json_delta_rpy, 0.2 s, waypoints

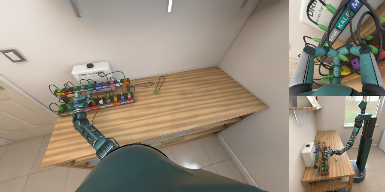R 673 334 137, 94 14 -31, -30 -8 -95, 7, tips 0 -8 133, 13 7 137, -11 6 137. Base. Camera 104 -18 709, 62 -15 -77, -24 -97 0

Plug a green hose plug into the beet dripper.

{"arm": {"position": {"x": 2.3, "y": 0.3, "z": -14.2}, "rotation": {"roll": -0.1, "pitch": -0.4, "yaw": 0.5}, "grip": 0.00, "thumb": {"thumb_x": 0.0, "thumb_y": 6.2, "thumb_z": -5.1}, "index": {"index_x": -20.0, "index_y": -12.0, "index_z": -16.2}, "middle": {"middle_x": 19.4, "middle_y": -10.9, "middle_z": -16.1}}}
